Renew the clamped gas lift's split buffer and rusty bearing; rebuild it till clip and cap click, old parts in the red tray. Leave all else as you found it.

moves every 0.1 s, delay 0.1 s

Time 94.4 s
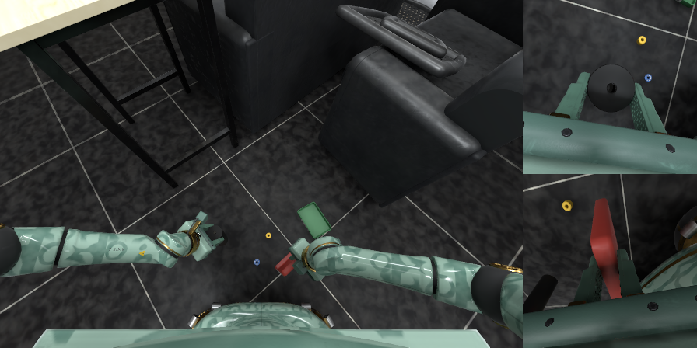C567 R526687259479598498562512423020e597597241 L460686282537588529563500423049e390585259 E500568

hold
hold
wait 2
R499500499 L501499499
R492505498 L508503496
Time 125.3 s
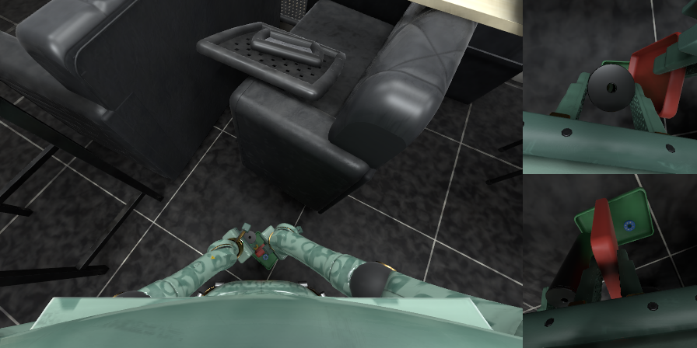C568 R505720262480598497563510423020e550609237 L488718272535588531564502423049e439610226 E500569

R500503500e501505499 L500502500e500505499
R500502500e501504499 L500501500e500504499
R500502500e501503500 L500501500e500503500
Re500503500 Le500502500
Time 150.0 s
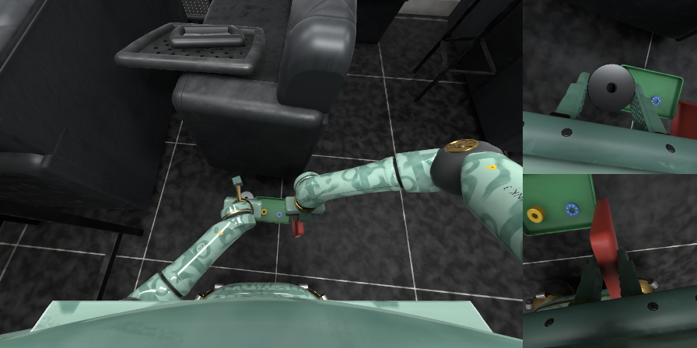C568 R531682284501599484600500501019e582578284 L487679301505589546599500489049e438609223 E500569

R505483511 L508482508501498498500e505500502
R505483510500497502500 L508482507500498498500
R505484510 L507483507500498498500
R504485509501498502500 L506485507501498497500
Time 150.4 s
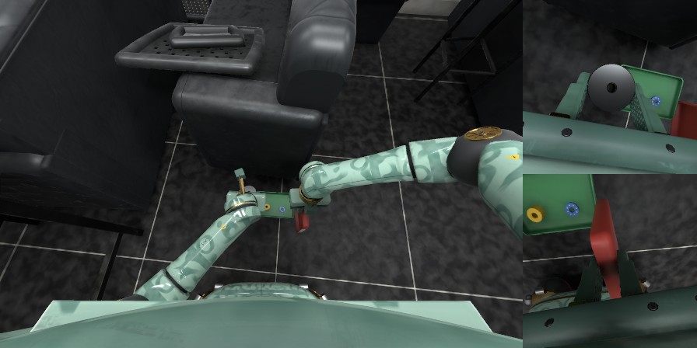C568 R534676289501599484600500504019e586573287 L490673304503589546600500492049e441609224 E500569

R503487508500498502500 L506486506501498497500
R503488507500498502500 L506487505500498498500
R502489507500498502500 L506488504
R501490505 L505489504501499498500
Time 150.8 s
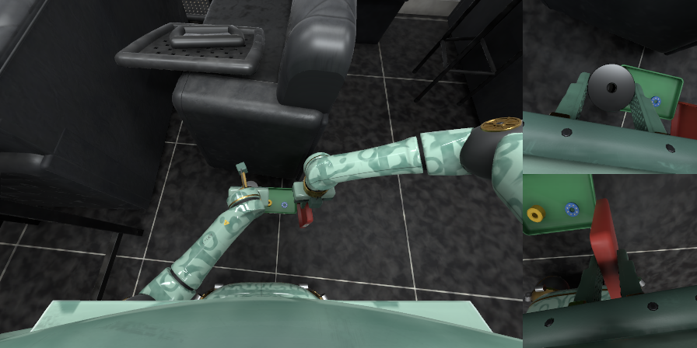C568 R536671292501599484600500507019e588570288 L491669306502589546600500495049e444609225 E500569

R501492505 L504491503501499498500
R500494503500499502500 L504493502
R499496501 L503495501
hold
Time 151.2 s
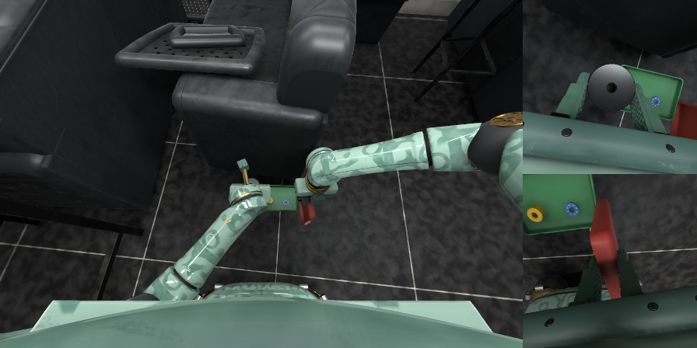C568 R537669293501599484600500508019e589568288 L492667307502588547600500496049e446609225 E500569

L502497500
hold
hold
R498498500 L503497500
R497498500 L504497500
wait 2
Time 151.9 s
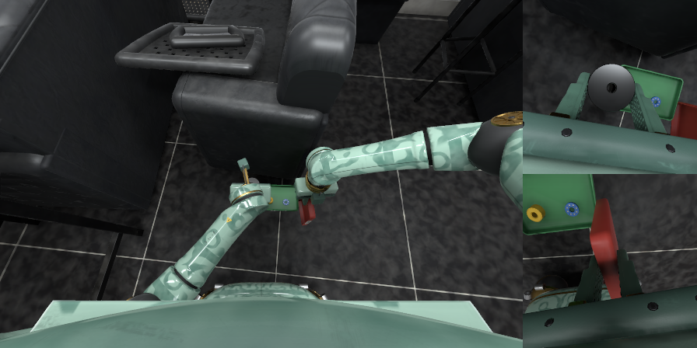C568 R537669293502599484600499508019e589568288 L492667308501588547600501496049e446609225 E500569

hold
R497497500 L503496500
R497493500501499502500e503496497 L503492500e497496500
R497488500e503492493 L503487500e498491500
R497482500e503487489 L503481500501500497500e498485499
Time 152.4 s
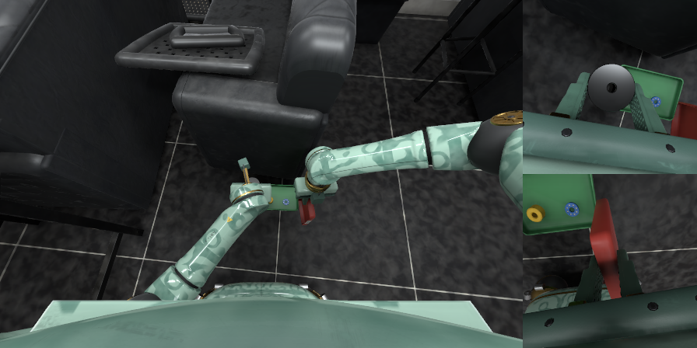C568 R537669294502599484600499508019e589567288 L492666308501588547600501496049e446608226 E500569

R498478500e503484487 L503477500e499480498
R497474500e503480487 L503473500e500478498
R497471499501500503500e504478487 L503469500e501478497
R497473500e503479488 L503472500e500478497
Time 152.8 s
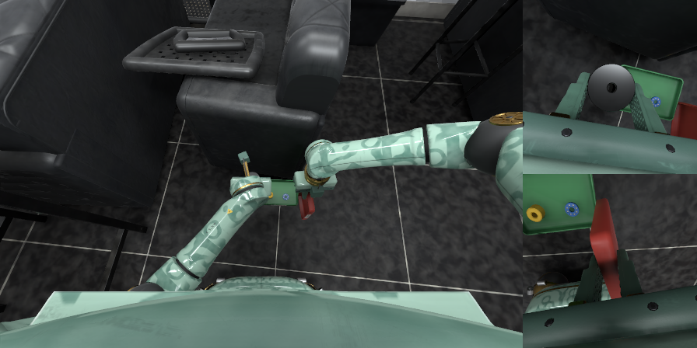C568 R537668300503599485600499508019e589568289 L492665314501588547600501496049e447608230 E500569

R498475499e502480488 L503474500e499478498
R498478499e499481488 L503478499e498478498
R497478499e499481488 L503477499501500497500e499477498
R497477500e499481488 L503476499e499477498
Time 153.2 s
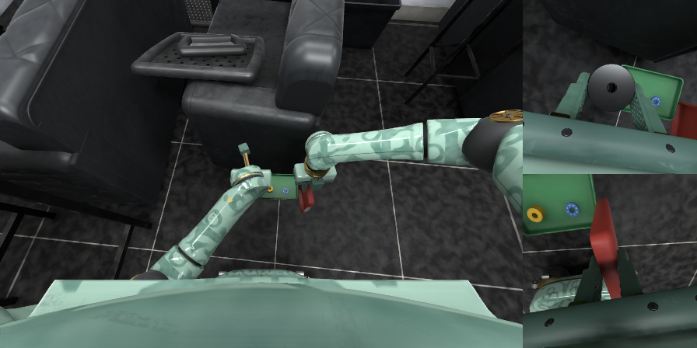C568 R537668305502599485600499508019e589569290 L493665320501588548600501496049e447608236 E500569

R497476499e499480489 L503475499e500477498
R497477499e499480489 L503476499e499477499
R497477499e499481489 L503476499e499477499
R497478498e498482489 L503477499e499477499
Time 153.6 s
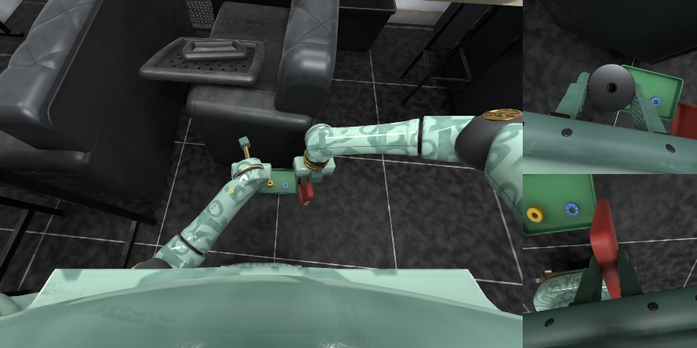C568 R537668311502599485600499508019e587570291 L493666325501588548600501496049e447608241 E500569

R497477498e499481489 L503476500e500477499
R497478499e498482489 L503478499e500477499
R497478499e498482489 L503477499e500477499
R497478499e498482489 L503477499e499477499
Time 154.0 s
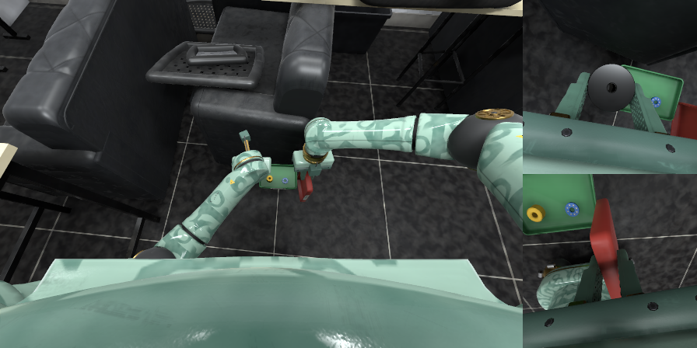C568 R537669316502599485600499508019e586572293 L493666330501588548600501496049e448608246 E500569

R497477499500499502500e498482489 L503476499e500476499
R497478498e497483489 L503477499e500476499
R497478499e498482489 L503477499e500476499
R497478498e498483489 L503478499e499476500
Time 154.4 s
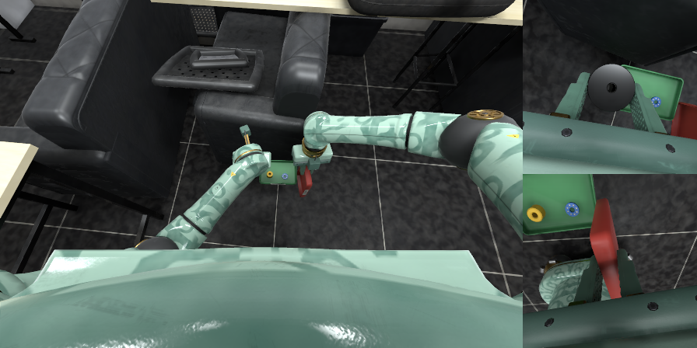C568 R537670321503599485600499508019e584574293 L493667335501588548600501496049e448607251 E500569

R497478499e498483489 L503477499499501497500e500476500
R497479498e497484488 L503478499e500476500
R497480498e496485488 L503478499500500497500e500476500
R497483498e494487487 L503482499e499475500
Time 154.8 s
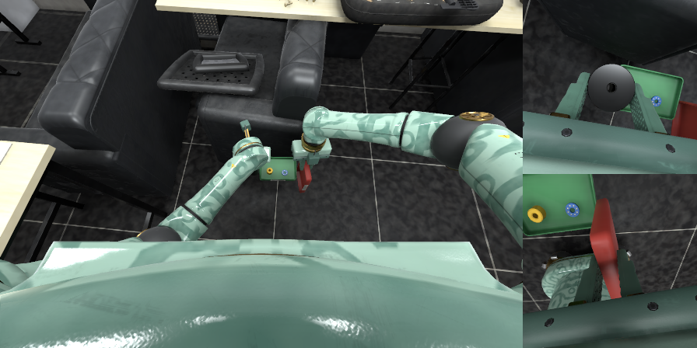C568 R537670325503599485600499508019e582576294 L493668340501588547600501496049e448607256 E500569

R497488498499499503500e494491488 L503486499e500480501
R497493499e497498491 L503491499e500488501
R497497499e501503494
hold
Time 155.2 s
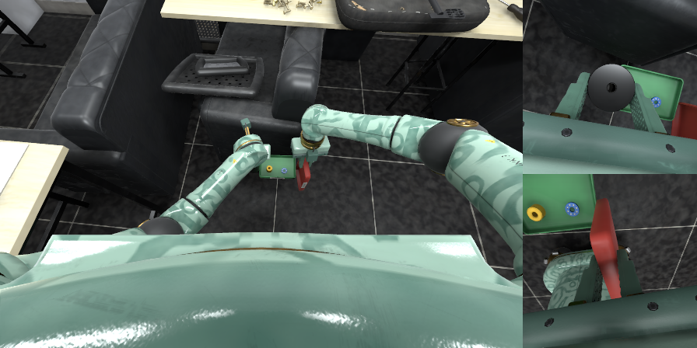C568 R537673328502599484600499508019e579581293 L493670342501588547600501496049e449607259 E500569

hold
L503497500500500497500
hold
L504496500
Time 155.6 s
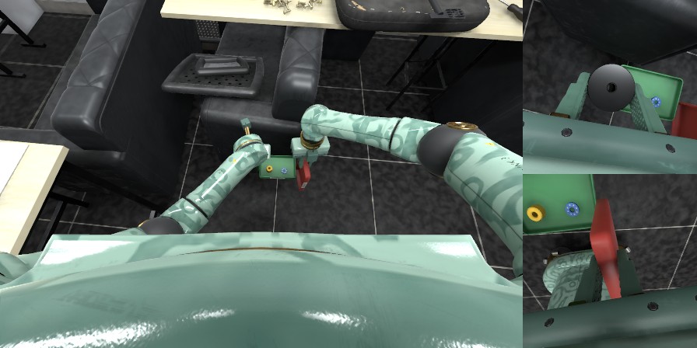C568 R537673328502599484600499508019e580581293 L493670342501588547600501496049e449607259 E500569

R497495500 L504493500
R497491500e501496496 L504490500e499493499
R497487500e500492493 L503486500e499487499
R497484499e498488492 L503482500e499483499
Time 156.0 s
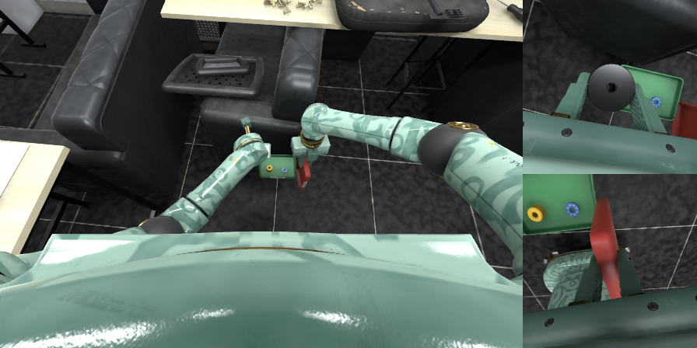C568 R537672329502599484600499508019e579581293 L493670343501588547600501496049e449607260 E500569

R497481499501500502500e498485492 L503480500e499481499
R497478500e498482492 L504476500e500478499
R497474500e499480492 L504472500e500477498
R497471499e500479493 L503470499e500477496
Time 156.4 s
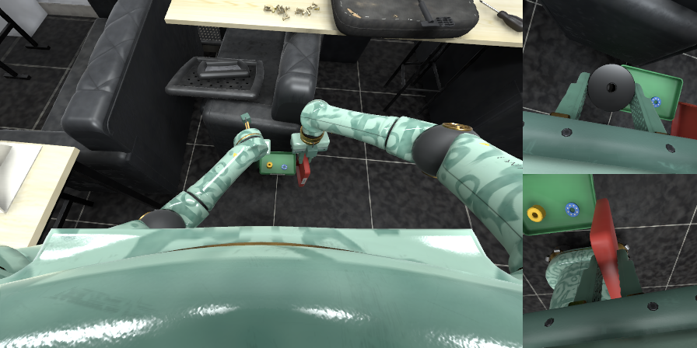C568 R537672333503599485600499508019e578582294 L493669347501588547600501496049e449606263 E500569

R497473499e499479493 L503472500e499477497
R497477499e497480493 L503476500e499477498
R497479499e496481494 L503478500e499477499
R497478499e497480494 L503477499e499477498
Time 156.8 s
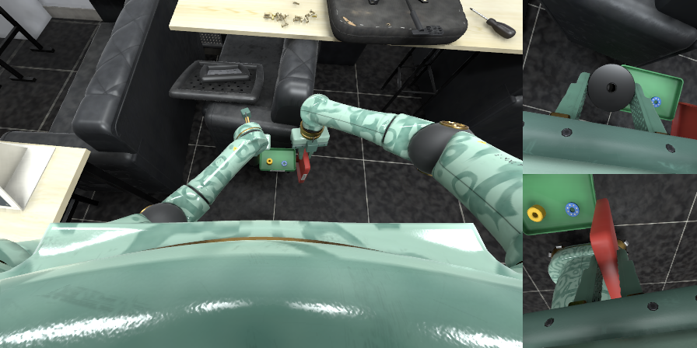C568 R537671336502599485600499508019e576582295 L493668350501588547600501496049e450605266 E500569

R497477499e497480494 L503476499e500477498
R497477500e497480494 L503475499e500477498
R497478500e497480495 L503476500e500477499
R497479499e497480495 L503478500e499477499
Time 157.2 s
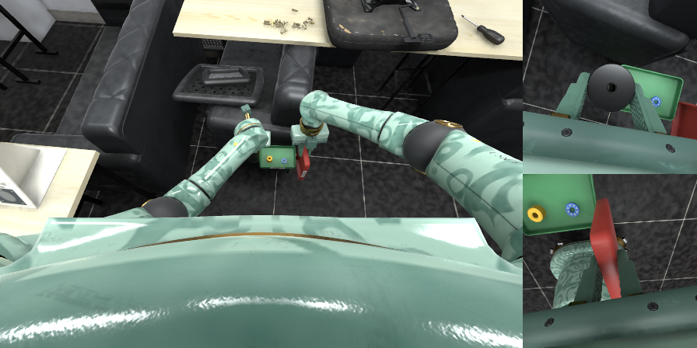C568 R537671339503599485600499508019e574583296 L493668353501588547600501496049e450604269 E500569

R497478499e498480495 L503477500e499477499
R497478499e497480495 L503476500e499477498
R497478500e497480495 L503477499e500477498
R497479500e496480495 L503478499e499477499
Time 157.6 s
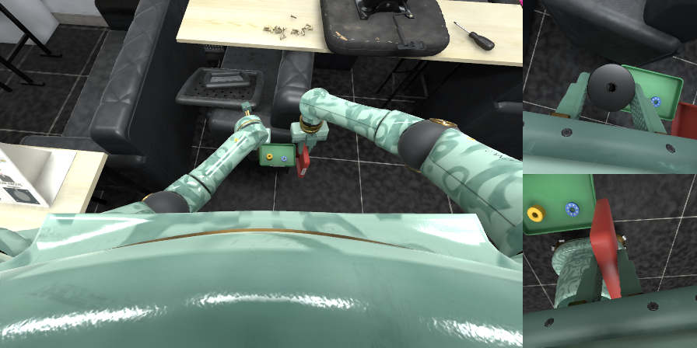C568 R537671341503599485600499508019e572583297 L493668356501588547600501496049e451603272 E500569

R497478499e497480495 L503477500e499477499
R496479498e497480495 L503477500e499477499
R497477499e498479496 L504475500e500478498
R497477500e498479496 L504475500e500478498
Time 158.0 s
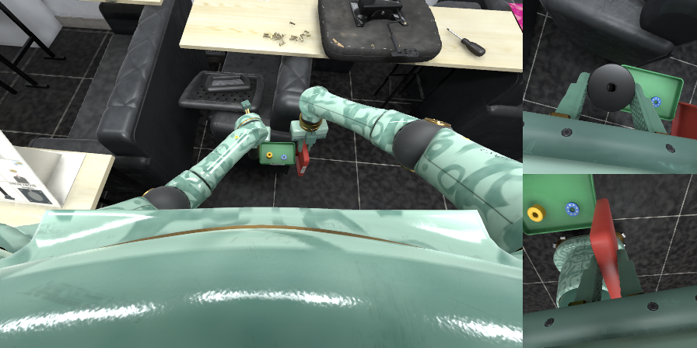C568 R537671343503599485600499508019e570583297 L493669358501588547600501496049e451602274 E500569

R497477500e498480496 L503476500e499478499
R497479499e497480496 L503478500e499478499
R497479499e497480496 L503478500e499478499
R497478499e498480497 L504476499e499478499
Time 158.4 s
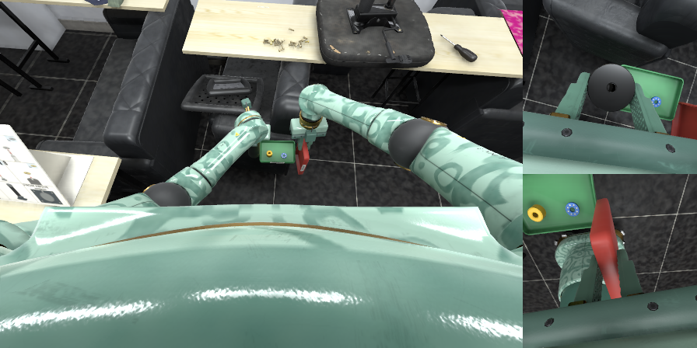C568 R537671345502599485600499508019e568584298 L493669359501588547600501496049e452601276 E500569

R497478499e498480497 L504476499e499478499
R497479499e497480497 L504477500e499478499
R497478500e497480497 L503477500e499478499
R497477500e498479497 L504476500e499478499
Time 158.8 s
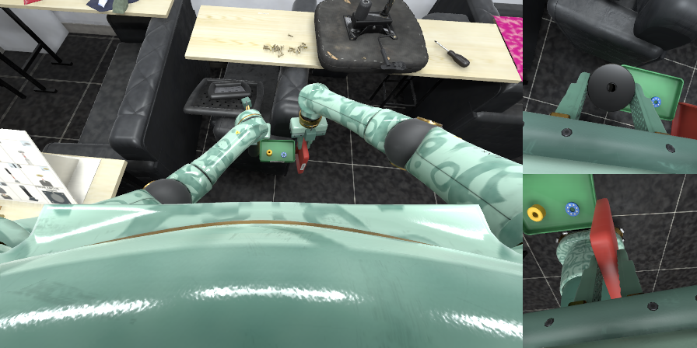C568 R537672346503599485600499508019e567584298 L493669361501588547600501496049e452601277 E500569

R497477499500499503500e498479497 L504477499e499478498
R497477499e498479497 L504476499e499478498
R497477499e499479497 L504475499e499478498
R497477499e499479497 L504475499e499478499
